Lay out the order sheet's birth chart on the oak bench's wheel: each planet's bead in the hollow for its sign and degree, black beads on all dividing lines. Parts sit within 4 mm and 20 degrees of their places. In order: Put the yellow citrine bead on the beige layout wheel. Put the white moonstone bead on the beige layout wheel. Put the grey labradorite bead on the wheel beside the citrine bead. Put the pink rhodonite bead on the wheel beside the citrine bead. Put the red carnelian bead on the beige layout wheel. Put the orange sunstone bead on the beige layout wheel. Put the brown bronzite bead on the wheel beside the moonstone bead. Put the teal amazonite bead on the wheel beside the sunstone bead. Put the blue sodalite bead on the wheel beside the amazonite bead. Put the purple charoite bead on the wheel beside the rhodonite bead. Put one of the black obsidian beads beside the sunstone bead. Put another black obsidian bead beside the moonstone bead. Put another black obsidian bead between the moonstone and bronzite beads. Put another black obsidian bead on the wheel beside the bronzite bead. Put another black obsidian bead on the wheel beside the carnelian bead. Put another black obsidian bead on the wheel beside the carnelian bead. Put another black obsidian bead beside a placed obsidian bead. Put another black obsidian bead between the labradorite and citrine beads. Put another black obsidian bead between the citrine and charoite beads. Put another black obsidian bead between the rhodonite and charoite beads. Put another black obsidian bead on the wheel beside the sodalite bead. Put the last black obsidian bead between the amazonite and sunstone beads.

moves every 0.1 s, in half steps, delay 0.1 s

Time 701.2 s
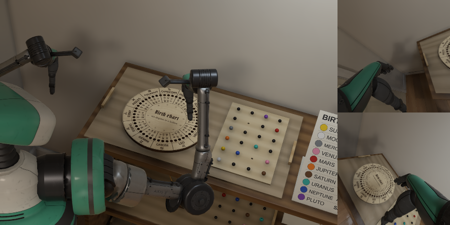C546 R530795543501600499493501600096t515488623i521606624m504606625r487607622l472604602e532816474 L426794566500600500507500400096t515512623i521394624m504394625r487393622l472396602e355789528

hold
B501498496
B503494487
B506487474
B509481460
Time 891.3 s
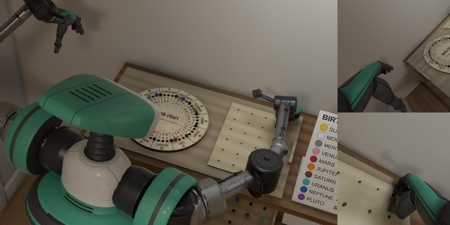C546 R617852577500600500550500587003t517533607i518559608m507544574r490540566l478539560e577791476 L435782597499600500446500416096t515512623i521394624m504394625r487393622l472396602e362778537

Rt500503500i500500499
Rt500500499i500498499
Rt501502498i501497498m500500498r500500498l501501498
Rm500500497r500500497
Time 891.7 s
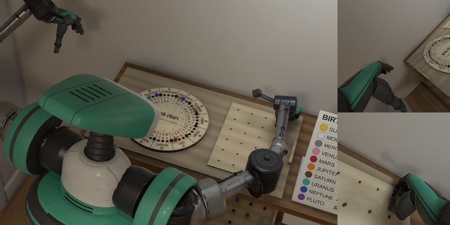C546 R617852577500600500550500587001t517534607i518558608m507544574r490540566l478539560e577791476 L435782597499600500446500416096t515512623i521394624m504394625r487393622l472396602e362778537

Ri501496498l501500497
R500492500t500503499m500500497r500500497l500500498
R500480500m500500497r500500497l500500498
R494468502500498500500i500497499m500500497l500500498
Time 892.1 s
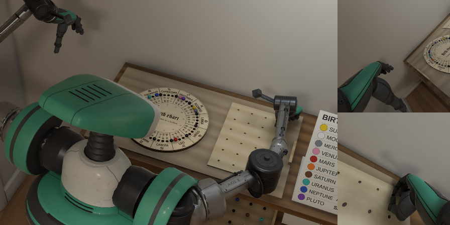C546 R617851577500600500550500587001t518534606i519556608m507544570r490540562l479540556e578790476 L435782597499600500445500416096t515512623i521394624m504394625r487393622l472396602e362778537

R485460503500496500500m500500497r500501498l500501498
R469462505500492500500
R450472508500486500500
R426484513500480500500r500501499l500500499
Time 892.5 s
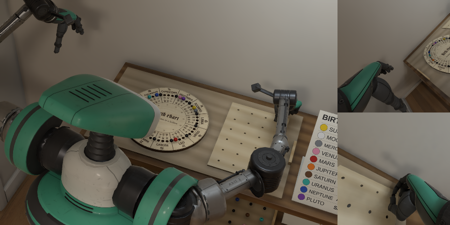C546 R614845578500600500548500588001t518534607i519556608m507544567r490541560l478541554e579788475 L435782597499600500445500416096t515512623i521394624m504394625r487393622l472396602e362778537

R403492519500474500500e504492495
R390498521500470500500e500492500
R383500521500468500500
R383500521500466500500
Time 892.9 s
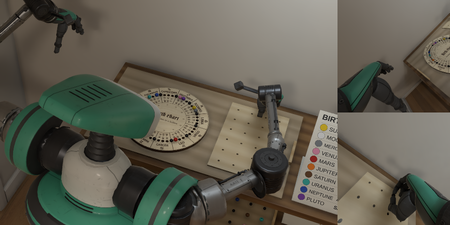C546 R593843582500600501530499595001t518534607i519556608m507544567r490542559l478540553e579787474 L435782597499600500445500416096t515512623i521394624m504394625r487393622l472396602e362778537

R384500520498466501500
R386500522498468501500
R384500523500468500500e482498530
R384498523500468500500
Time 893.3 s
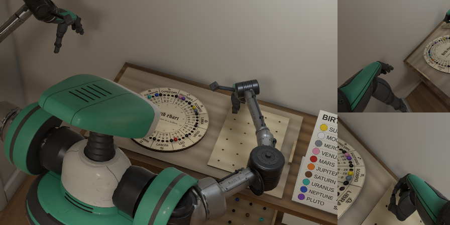C546 R570843586500600500508500600001t518534607i519556608m507544567r490542559l478540553e576787478 L435782597499600500445500416096t515512623i521394624m504394625r487393622l472396602e362778537

R386498522500468500500
R386500522500468500500
R386500522501468502500
R386498522501468502500e462502544
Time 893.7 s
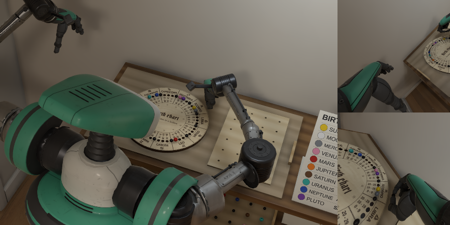C546 R550843590501600500488500599001t518534607i519556608m507544567r490542559l478540553e572788484 L435782597499600500446500416096t515512623i521394624m504394625r487393622l472396602e362778537

R386498522500468500500
R384498523500468500500
R383500521500468500500
R389502519501470502500
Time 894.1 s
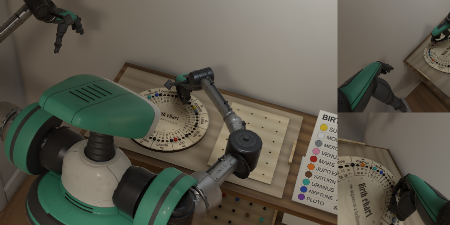C546 R527843594500600500466500594001t518534607i519556608m507544567r490542559l478540553e564789493 L435782597499600500446500416096t515512623i521394624m504394625r487393622l472396602e362778537

R396504519501472502500e438506541
R412506518500476500500e441504534
R432504514500480500500e451504527
R454508508500488500500e467508516
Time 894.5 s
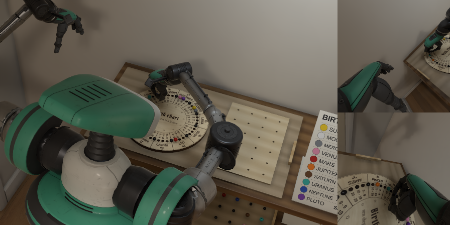C546 R506844598500600500448500586001t518534607i519556608m507544567r490542559l478540553e551790501 L435782597499600500445500416096t515512623i521394624m504394625r487393622l472396602e362778537

R475504506503494500500e482504510
R487502502503496500500
hold
hold
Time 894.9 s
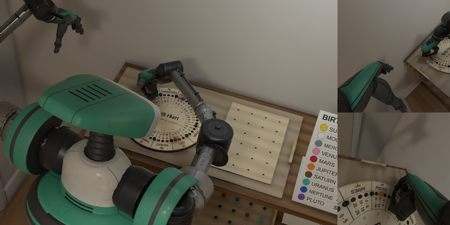C546 R499845600500600500443500582001t518534607i519556608m507544567r490542559l478540553e546792503 L435782597499600500445500416096t515512623i521394624m504394625r487393622l472396602e362778537

hold
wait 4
R498508501
R500516503
R500522503
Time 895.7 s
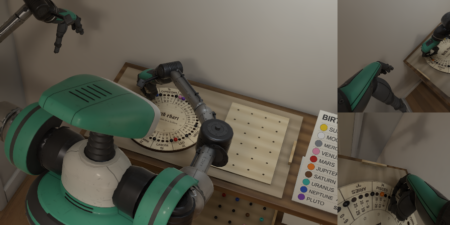C546 R499845600500600501443499582001t518534607i519556608m507544567r490542559l478540553e546792503 L435782597499600500446500416096t515512623i521394624m504394625r487393622l472396602e362778537

R501522502t500502499i500498499
R500518500t500501500i500499500
R502510499t500499500i500501500
R500504500t500498500
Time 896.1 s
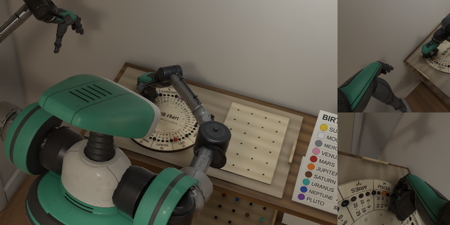C546 R499850600500600500443500582001t517534607i519556608m507544567r490542559l478540553e545794503 L435782597499600500446500416096t515512623i521394624m504394625r487393622l472396602e362778537

Rt500498500i500502499
Rt500497501i500503500
Rt500495500i499507500m500500501r500500501l500500501
Rt500496500i499507500m500500504r500499503l500500502
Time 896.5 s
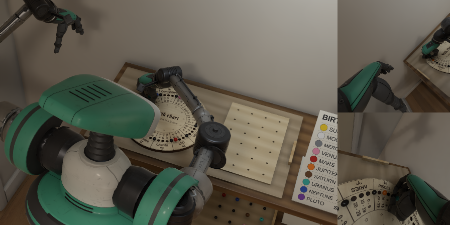C546 R499851600500600501443500582004t517531607i519558608m507544567r490542559l478540553e545795503 L435782597499600500445500416096t515512623i521394624m504394625r487393622l472396602e362778537

Rt500498499m500500506r500498503
Rm499500506r500498503
R502496499i500501500r500499503l500500502
R502494499
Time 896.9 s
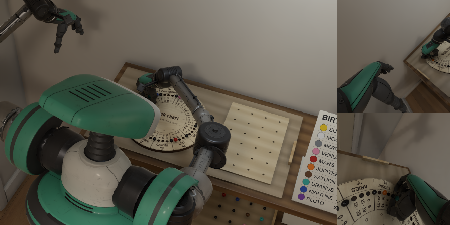C546 R499851600500600501443500582011t517528607i518565608m507544572r490540562l478540555e545794504 L435782597499600500445500416096t515512623i521394624m504394625r487393622l472396602e362778537

R502486496500502500500m500500501
R503480493500504500500r500501502l501499503
R508470487500508500500t499495501i499506500
R512464479500512500500t499490500i499511499l500500501
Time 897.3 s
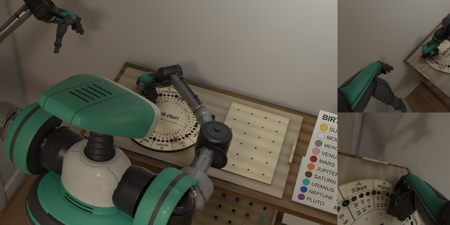C546 R499848599500600501444500583011t517528606i518565608m506544574r490540565l478540557e546793503 L435782597499600500445500416096t515512623i521394624m504394625r487393622l472396602e362778537

R519458472500518500500t498486505i498516505l500500501
R522454465497524500500t497485511i498517514e548460474
R527448459497528500500t499485516i499512517
R531444454500530500500t501489513i500506511
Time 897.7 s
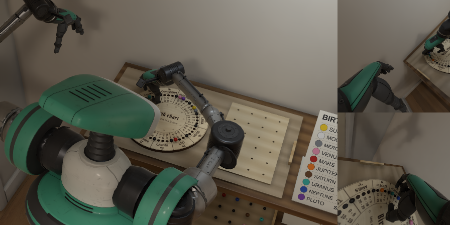C546 R502840594500600501454499589033t516514612i515582614m506544574r490540566l478540560e555788499 L435782597500600500445500416096t515512623i521394624m504394625r487393622l472396602e362778537

R533442450500532500500t503494507i500503505
R535438446498536501500t501498502i500502501
R537438445497536500500t499499500
R537438445497538500500e536452458
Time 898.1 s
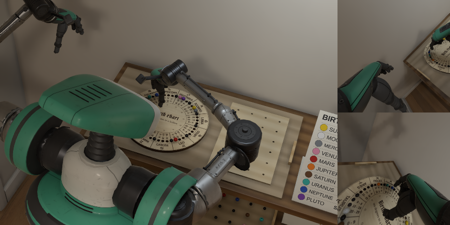C546 R509829585500600501475499597048t517503625i515590626m506544574r490540566l478540560e565779492 L435782597500600500445500416096t515512623i521394624m504394625r487393622l472396602e362778537

R536440443499538498500
R537440442499538498500
R537442445497536500500
R535444449497534500500
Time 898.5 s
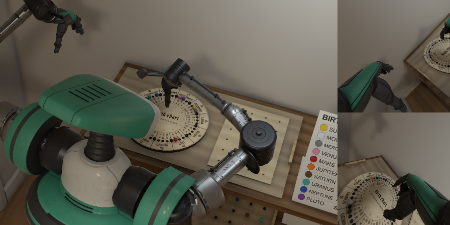C546 R516817574500600501501499600049t515503624i515591625m506544574r490540566l478540560e572771483 L435782597500600500445500416096t515512623i521394624m504394625r487393622l472396602e362778537

R533450453497532500500
R528454456497528500500
R524460461497526500500
R520468466497522500500e507476478
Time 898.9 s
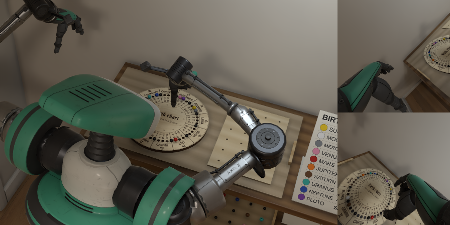C546 R524806563500600501525499597049t515502624i515591625m506544574r490540566l478540560e576764475 L435782597500600500445500416096t515512623i521394624m504394625r487393622l472396602e362778537

R517474476500516500500
R510482483500510500500
R506490491497506500500
hold
